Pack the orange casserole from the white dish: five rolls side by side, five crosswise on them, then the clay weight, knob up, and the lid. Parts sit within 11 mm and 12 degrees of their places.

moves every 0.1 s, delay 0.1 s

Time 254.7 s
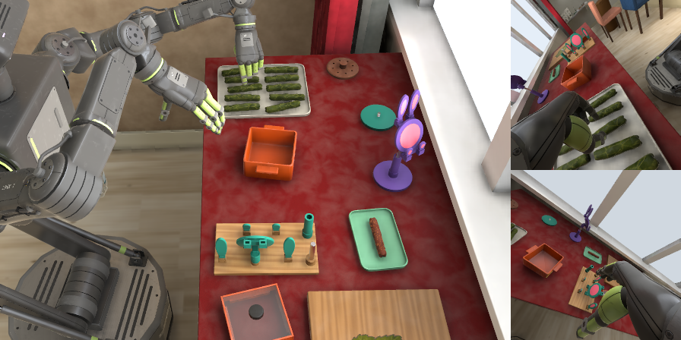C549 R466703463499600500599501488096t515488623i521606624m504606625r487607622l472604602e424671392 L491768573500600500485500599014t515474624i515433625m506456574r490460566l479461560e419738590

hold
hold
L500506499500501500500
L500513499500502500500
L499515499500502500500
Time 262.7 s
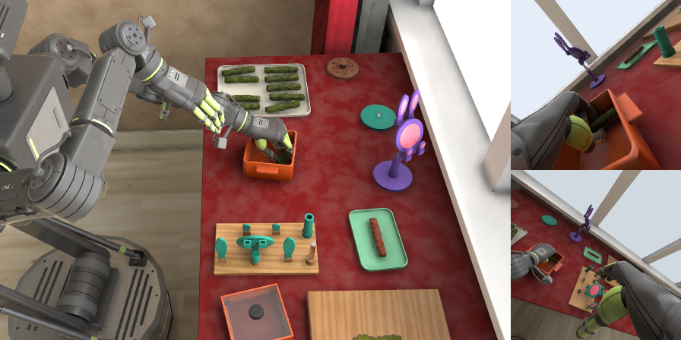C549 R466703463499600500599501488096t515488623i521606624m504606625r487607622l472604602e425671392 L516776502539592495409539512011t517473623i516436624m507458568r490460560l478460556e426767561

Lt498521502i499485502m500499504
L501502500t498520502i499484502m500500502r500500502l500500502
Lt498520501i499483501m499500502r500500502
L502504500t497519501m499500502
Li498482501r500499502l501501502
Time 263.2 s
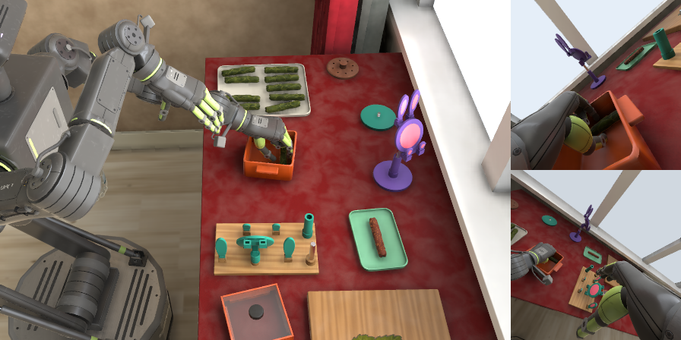C549 R466703463499600500599501488096t515488623i521606624m504606625r487607622l472604602e425671392 L516775502539592494409540512018t516478624i516434625m506457573r490461564l478460558e426767561

Lt497519501m500499501
L501500500501500502500t499503501i499494501
L498485501501500506500t499497500i499499500
L495469506502502510500t500497500
L489460520503510514500t501493498i500505499m500500499l500500499
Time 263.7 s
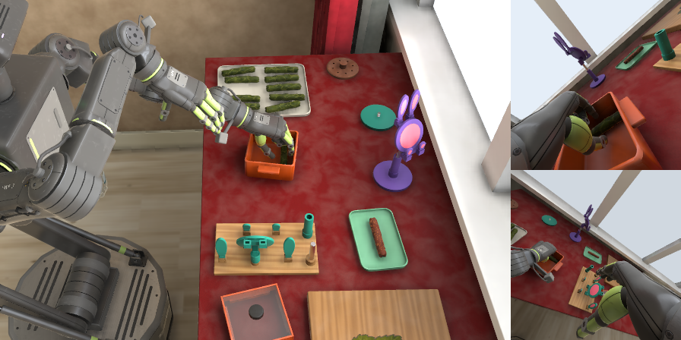C549 R467703463499600500599501488096t515488623i521606624m504606625r487607622l472604602e425671392 L516770503531595496406531514019t514478625i515430625m506456574r491460566l479461560e430762561

L483465536504518516500t501492498i501508498m500500497r500500497l500500497
L480481551503525511500t500499500i500500501m500500499r500500499l500500499
L480497560502530507500t500500501i500499500m500500501r500500501
L481504563502531505500t500503501i500498501m500500502l500500502
L482505562502531503500t500498500i500503500l500500501
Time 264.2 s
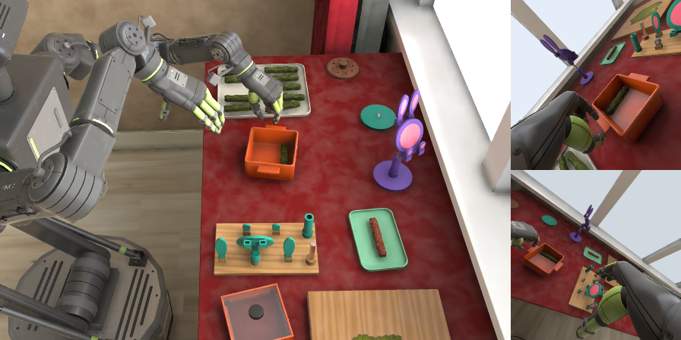C549 R466703463499600500599501488096t515488623i521606624m504606625r487607622l472604602e424671392 L505763531510599494419512557014t515474624i515433625m506457573r491460566l479461559e423749582

L482506559502530503500t500499500i500499500m500500501
L481507558503530503500i499500500
L481507558504530502500
L482507557504530501500
L482507556504530501500
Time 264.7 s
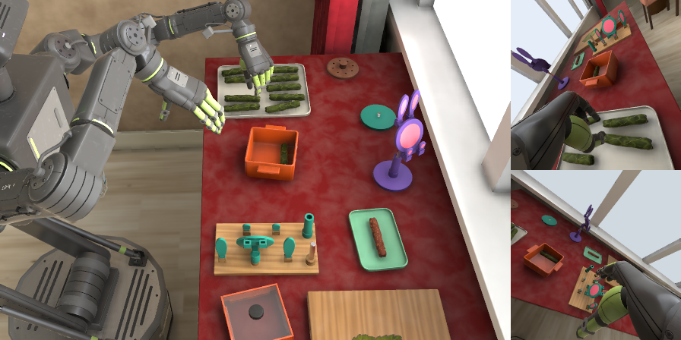C549 R466703463499600500599501488096t515488623i521606624m504606625r487607622l472604602e424671392 L496767564502600496462505592013t515473624i515433625m506457574r491460566l479461559e418741590

L483507552505528501500
L486505539504521501500
L490503525503514501500
L495501511502507501500
L498500502502503500500
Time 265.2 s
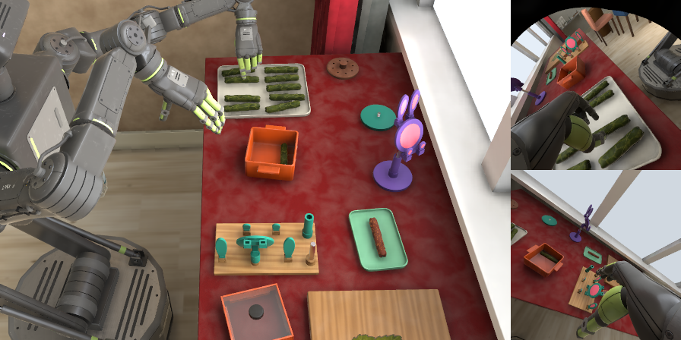C549 R466703463499600500599501488096t515488623i521606624m504606625r487607622l472604602e424671392 L490770583500600499495501600013t515473624i515433625m506457574r491460566l479461559e423736588

hold
hold
hold
hold
R498499498 L498498498 B500501500
R498499497 L498498497 B501502500
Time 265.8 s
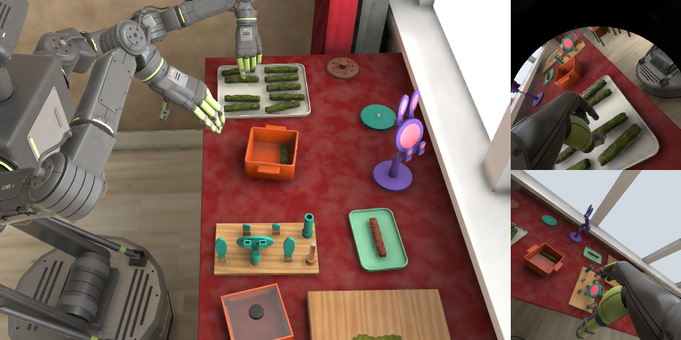C549 R466703463499600500599501488096t515488623i521606624m504606625r487607622l472604602e424671392 L490770583500600501496499600013t515473624i515433625m506457574r491460566l479461559e423736589

R497499496 L498498497 B501503501
R497499496 L498499496 B502503501
R497499495 L497499495 B502504501
R496499493 L497499493 B502505500
R495499492 L497498493 B502506501
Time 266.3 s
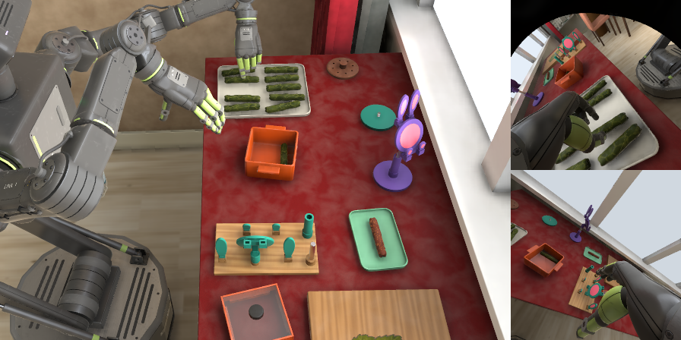C549 R466703463499600500599501488096t515488623i521606624m504606625r487607622l472604602e425671392 L490770583500600501496499600013t515473624i515433625m506457574r491460566l479461559e422737591

R495499493 L496498493 B503506501
R495499492500501500500 L496499492 B503507501
R495499490 L496499490 B503508501
R494499490 L495499490 B504509502
R493499490 L495498490500501500500 B504509502
